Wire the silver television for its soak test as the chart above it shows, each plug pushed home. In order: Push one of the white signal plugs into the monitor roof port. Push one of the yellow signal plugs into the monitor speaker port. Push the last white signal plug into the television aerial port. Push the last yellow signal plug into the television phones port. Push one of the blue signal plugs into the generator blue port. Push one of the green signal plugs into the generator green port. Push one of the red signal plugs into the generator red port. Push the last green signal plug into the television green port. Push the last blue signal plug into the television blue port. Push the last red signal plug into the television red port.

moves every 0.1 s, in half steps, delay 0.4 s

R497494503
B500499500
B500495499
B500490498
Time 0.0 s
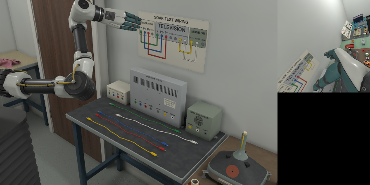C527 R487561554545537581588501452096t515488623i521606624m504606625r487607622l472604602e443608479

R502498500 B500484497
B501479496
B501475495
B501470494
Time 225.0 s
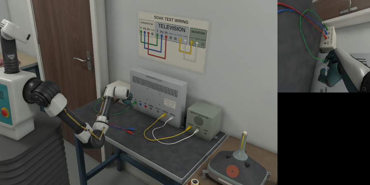C527 R487709618554580526461496592010t518529607i517565608m506543574r490540566l479539559e440706521

R502496437499540504500
R500496436499540504500
R500498436499540504500
R501498441499538504500
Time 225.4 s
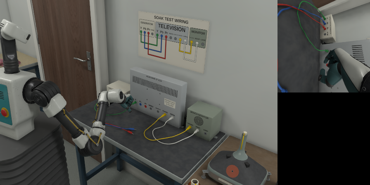C527 R487709604556582511489495599010t518529607i517565608m506543574r490540566l479539559e439706510

R500498453499530504500
R499496469500520502500
R497498485
R497498495498504500500
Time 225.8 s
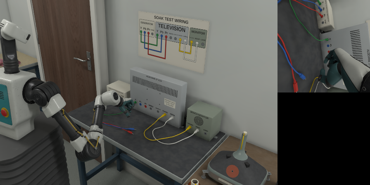C527 R488709592554584496514495599010t518529607i517565608m506543574r490540566l479539559e439705503

hold
R498496502
hold
B495496506
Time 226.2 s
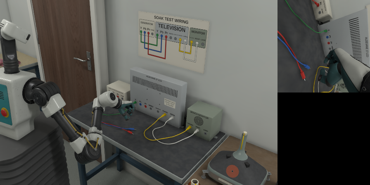C527 R488710584552585488530496595010t518529607i517565608m506543574r490540566l479539559e439704499

B488488516
B481480527
B477475533
B476475533
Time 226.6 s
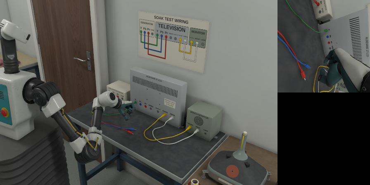C527 R488710584552585487530496595010t518529607i517565608m506543574r490540566l479539559e439704499

B480479528
B486486519
R494496509500500500500 B494494508
hold
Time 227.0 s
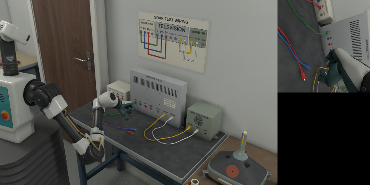C527 R487710585552585490524496597010t518529607i517565608m506543574r490540566l479539559e445704495

hold
hold
hold
hold
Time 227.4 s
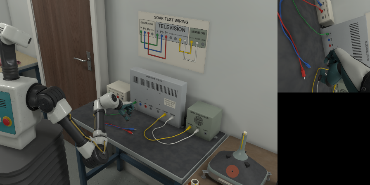C527 R487709583553585494518496598010t518529607i517565608m506543574r490540566l479539559e449705494

hold
hold
hold
R498508502
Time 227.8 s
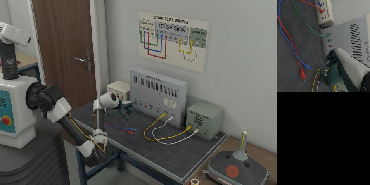C527 R487710584553585494518496598010t518529607i517565608m506543574r490540566l479539559e449704494

R498522502
R498540502
R498548502
R496546501
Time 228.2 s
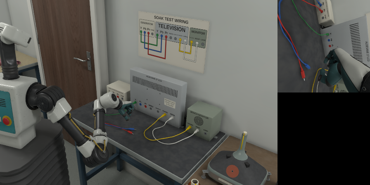C527 R487710584553585494518496598010t518529607i517565608m506543574r490540566l479539559e449704494

R496532501
R498514502
hold
hold
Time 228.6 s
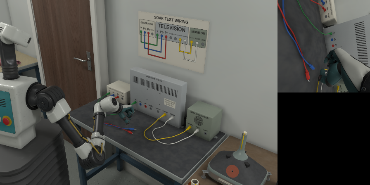C527 R487719584553585494518496598010t518529607i517565608m506543574r490540566l479539559e442708493

hold
hold
hold
R498496502
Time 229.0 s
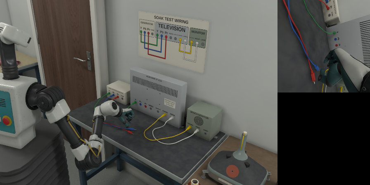C527 R487722585553585494518496598010t518529607i517565608m506543574r490540566l479539559e441709492

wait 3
R488510499498496500500
R480524500498494500500
R473534500500492500500
R477536501500494500500
R485530501500496500500
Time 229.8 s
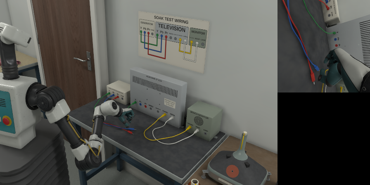C527 R487723585553585494517497598010t518529607i517565608m506543574r490540566l479539559e440710493

R494522499
R500510498
R504506499
R517504498
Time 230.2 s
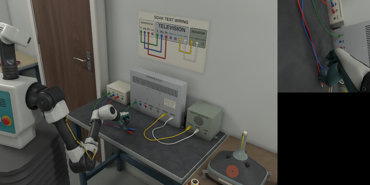C527 R483729585553585496513497599010t518529607i517565608m506543574r490540566l479539559e434712492

R530502496
R536504496
R533504497t498498503
R521506499t497497504
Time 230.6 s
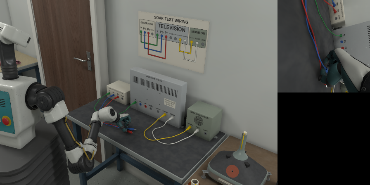C527 R483731585553585496513497599009t518530605i517565608m506543574r490540566l479539559e432713491

R511510498
R506510499t495496505
Rt495495506
Rt495494506
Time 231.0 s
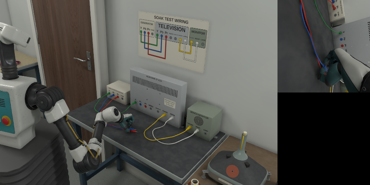C527 R488731584553585496513497599008t520532604i517565608m506543574r490540566l479539559e440709488

hold
Rt497500505i501495500
Rt498501503
Rt498498502i500494500
Rt498496502i500494500
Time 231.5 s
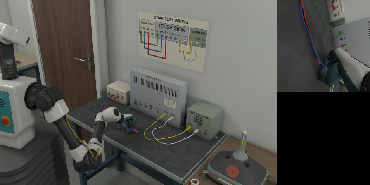C527 R488731584553585496513496599008t519532605i517565608m506543574r490540566l479539559e440709488

Ri500495500
Ri501494500
Ri501494500
hold
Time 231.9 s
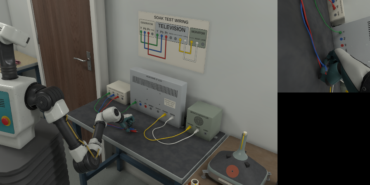C527 R488731584553585496513496599004t520533603i518559608m506543574r490540566l479539559e440709488

Rt498503501i501495497
Rt499513497i503486491m500500497r500500498l500500498
Rt501522491i505479484r500500497
Rt501523489i506476481m500500497l501500497
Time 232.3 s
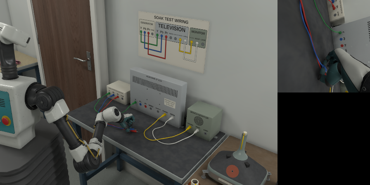C527 R488731585553585497513496599004t520530604i519556609m506543574r490540566l479539559e440709488

Rt501523488i506475480m500500497r500500497
Ri506474479m500500497r500500497l501501498
R506512501498500498500t501523487m500500497l500500498
R506514501496502489500m500500497r500500497l500500498
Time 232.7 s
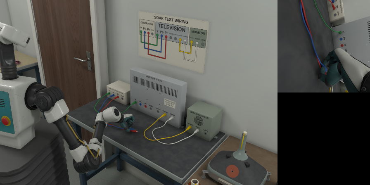C527 R489731584553585496513496599001t520534604i518556609m506543571r490540563l479539557e440708488

R506516501497502479500
R506516501495502468500m500500497r500501497l500501498
R506518501494502464500
R505518503494502464500m500500497r500501498l500501498
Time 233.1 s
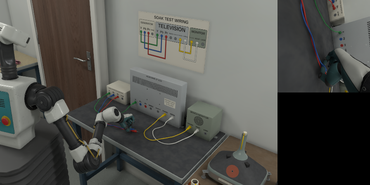C527 R489731584555583496513496599000t520535604i519557609m507544568r490540560l479540555e438709489

R507516504493502466500
R508506502495502478500
R508494502496500491500m500501499r499501499l500501499
R510478502499500496500
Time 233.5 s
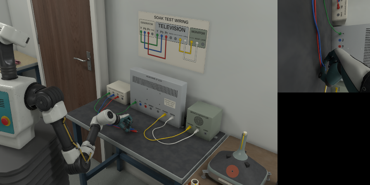C527 R489730584573568494513496599000t519535604i519557610m507544565r490541558l479541553e425715492

R508462502t502522486i507472477
R500452500t502522486i506474479r500501499
R494454499t501518489i505477483m500501499l500500499
R496472499t500514493i504481487m500501498r500501498l500501498
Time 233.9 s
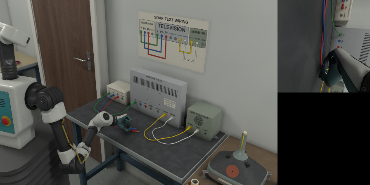C527 R490729584579561492513497599000t519535605i519557610m507544563r490542557l478542551e422716493

R498488500t500511494i504484489r500501499
Rm500501500l501500500
Rm500500501
hold
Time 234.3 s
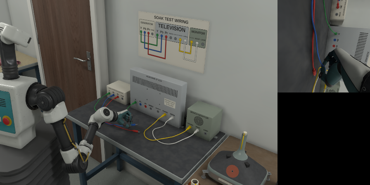C527 R490721584580560492513497599001t519535606i518556611m507545562r490542555l478542550e424716494

hold
hold
hold
hold
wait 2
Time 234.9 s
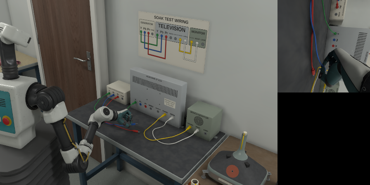C527 R490721584580560492513497599001t519534606i518556610m507545562r490543555l478542550e424716494

R498494508502494502500
R500488518503486505500
R501480531504476509500
R501474539506470512500
R501470543507466514500t501513492i504484489r500500501
R500470545509464514500
R502470548509462514500
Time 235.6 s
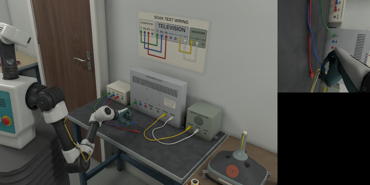C527 R490720587578562498506496600001t519534606i518555610m507545562r490543555l478542550e427715494

R502472548507462514500t500516490i504482487
R501476549507462514500t501518489i505479485
R501484549507464514500t501521487i505477483
R503488552509464514500t502523484i506476480
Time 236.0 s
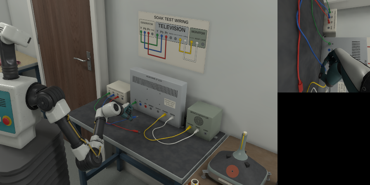C527 R491715598569569522479489597001t519534606i518555610m507545562r490543556l478542550e446706491

R504492554509462514500t502525482i506474477
R505494552509464514500
R505496552507464514500
R505502550507468514500i506474477
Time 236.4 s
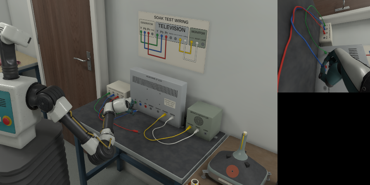C527 R491712608555573540459483589001t519534607i519555611m507545562r490543556l478542550e456699492

R506508546506472512500
R509516541506476510500
R511518535505480507500
R508516526503486505500t502523483i506475479
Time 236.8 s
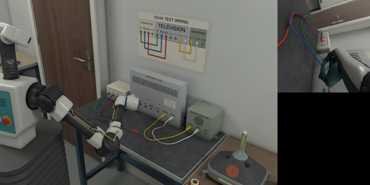C527 R492712621534575557438472574001t519535607i519556611m507545562r490543556l478542550e463694504

R504510519502490502500t501519487i505478483r499501499
R500504508t501515490i504482487m500500499r499501498l499501499
Rt500512492i503485489l500500499
hold
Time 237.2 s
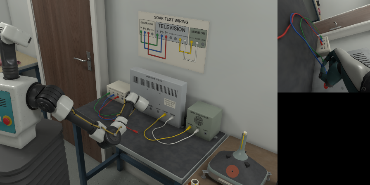C527 R494716629521575563430466563001t519535607i519556611m507545562r490543556l478542550e462694517

Ri503485490m500500501r500500501l501499501
hold
hold
R505494505
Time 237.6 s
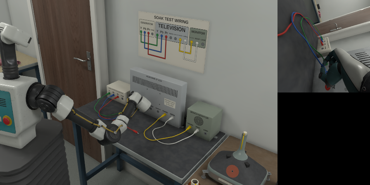C527 R494717630519575564429466561001t519534607i519555611m507545561r489544554l478542549e462693519

R510494512
R510494512
R506494510
R506494508
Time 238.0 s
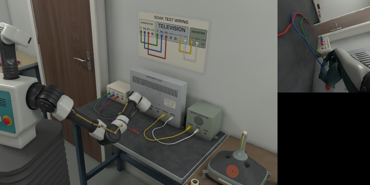C527 R495717630519575564429466562001t519534606i519555611m507545562r490544556l478542551e462693520

R505494507
R503496507t501515491i503483488
Rt501517489i504481486
R502496502t501520488i504479484
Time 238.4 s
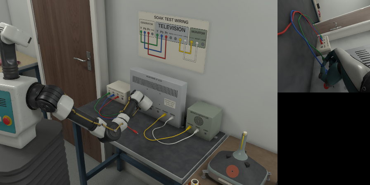C527 R497717633519575563429466562001t519534606i519555611m507546562r490544556l478542551e462693523

Rt501522485i505477481
Rt501524483i506475479
Rt502525482i507474478
Ri506474478
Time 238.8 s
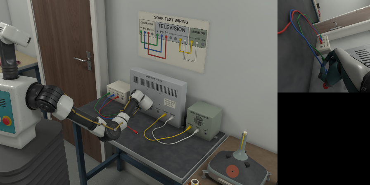C527 R497716634519575564429466561001t520534606i518555610m507546562r490544556l478542551e462692525

hold
hold
hold
hold
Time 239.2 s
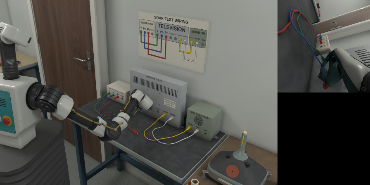C527 R497716634519575564429466561001t520534607i518555610m507546562r490544556l478542551e462692525

hold
hold
Rt501522486i505478484
R496496499t500509495i502491495
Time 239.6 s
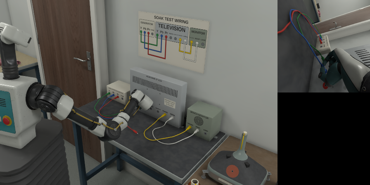C527 R497716634519575564429466561001t520534607i519555610m507546562r490544556l478542551e462692525

Rt500499500i500501500
Rt500497500i499503500
R498500500505502495500t500495500i499505500
R502504500510504492500t499492501i499510498m500499505r500500503l500499501
R503508503512506490500t498495500i499507498m500498507r500498506l501498505
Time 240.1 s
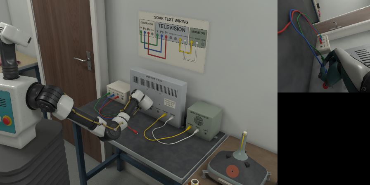C527 R497716634519575564429466562001t520534607i519555611m507546562r490544556l478542551e462692525

R503506503512506490500t498501499i500503498m500499508r501496505l500498504
R500502502508504494500t498504499i500499499m500499507r500498505l501499506
Rr500500503
Rm500500503r500501503l501500504
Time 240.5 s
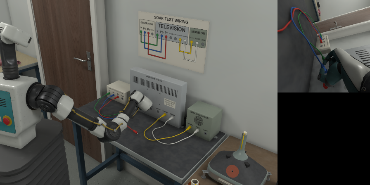C527 R498717634523571566429466561011t520528607i518563610m507545565r490543557l478541551e461694523

R498496498r500500502l500500502
Rt500503500i501495500r500499502
Rt500504500
Rt500504500i500495500
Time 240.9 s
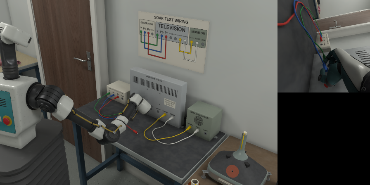C527 R499718635527567569429466562008t518530606i518564608m507543573r490541563l479540557e460695522

Rt500503500i500494500
Ri500500499
Rt500501498i501495497
Rt502511492i503487491m500500498r500500498l501500498
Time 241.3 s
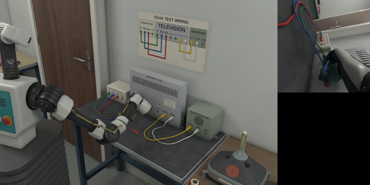C527 R499718635527567569429466562003t518534607i519559608m507544574r490540566l478540559e460694522

Rt503520486i505479485m500500497r500500497
Rt503522485i505478483m500500497l501500497
Rt504523485i506477483m500500497r500500497
Rm500500497r500500497l500500498
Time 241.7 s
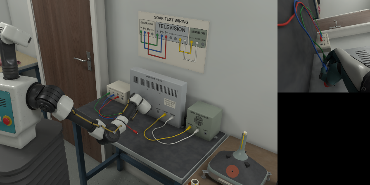C527 R499718635527567569429466562001t517535606i518558608m507544573r490540565l478539559e460694522

Ri505476482m500500497l500500498
Rm500500497r500500497l500501498
hold
Rm500500497r500501497l500501498
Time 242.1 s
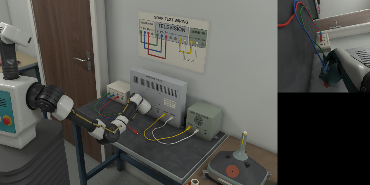C527 R499718635527567569429466562000t517536606i518558608m507544569r490540562l479540556e460694522

R500496500
R503494507i505476481m500500497r500501498l500501498
R508492512502500500500
R513494515512500511500
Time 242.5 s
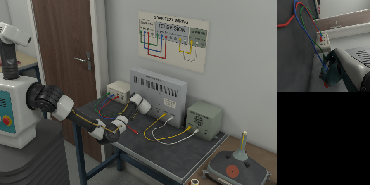C527 R499718635527567569429466562000t517536606i519557609m507544566r490540559l479541553e460694522

R513496513519500523500m500501499r500501499
R513496507524502528500
R511494505526502528500t500521487r499501499l500500499
R511496505528502529500
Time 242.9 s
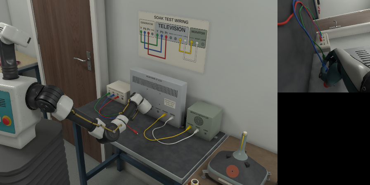C527 R499718636525566571430462560000t520536605i519557608m507544563r490541557l478542552e461693524

R509496504525504526500
R509494506507504506500
R508494508487502483500t499520488i505476480r500501500
R508494508477502472500
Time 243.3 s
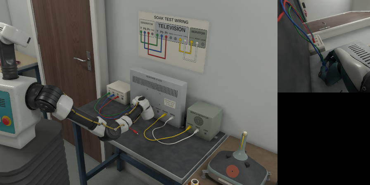C527 R500718637511556582440438551000t521537604i519557608m507545563r490542556l478542551e463691525

R508494508476504470500
R508494508474504468500
R508494508476504470500
R510494508484502480500
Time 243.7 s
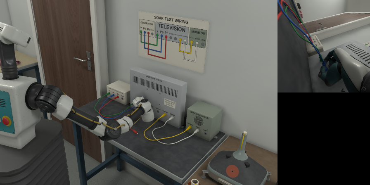C527 R500718637515558580437443553000t521537604i519557608m507545563r490543556l478542551e462692525

R509494506t498520490
R504494501t500521487i505477482
R499494496
R497494495
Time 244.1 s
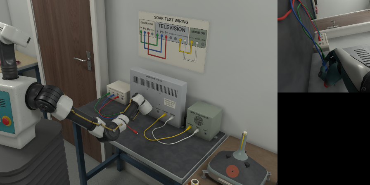C527 R500718637526566571429464561000t521537604i519557608m507545563r490543556l478542551e460693525

hold
hold
hold
hold
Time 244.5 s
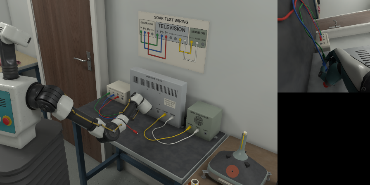C527 R500718636528566570429465561000t521537604i519557609m507545563r490543556l478542551e460694524

hold
hold
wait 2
Rt501520488
R500494500t500510495i502488493
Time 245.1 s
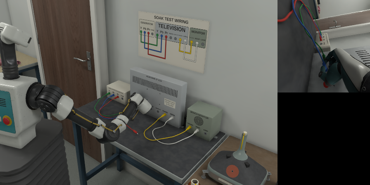C527 R500718636527566570429465561000t520537604i518557609m507545563r490543556l478542551e460694524

R500496502t500499500i500499500
Rt500498500i500502500
R498496500t500496501i500504500
R495496495t499494502i499507499m500499503r500499502l500499502
R492496490t498493503m500499507r500499504l500499503
R492494490t498498501i500503499m500499509r501497505l501498506
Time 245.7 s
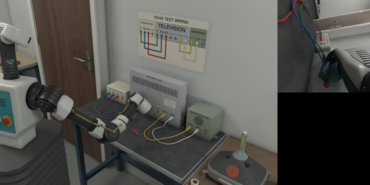C527 R500718636528566570429466561000t520536605i518558609m507545563r490543556l478542551e460694524

Ri500500499r500499506l501500504
Rt499502499m500500505r500500504l501500502
R498496500i500499500r500500504l500500502
Rt499505500i500495500r500500503l501499503
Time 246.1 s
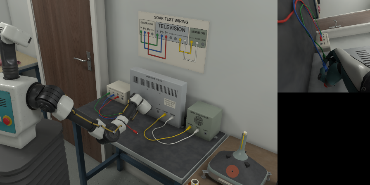C527 R499718635528566570429466561008t520530606i518564608m507544566r490542558l478541552e460695522

Rt500504500i501495500
Rt500503500i501495500
Rt500502500i501495500l500500501
Ri500497500
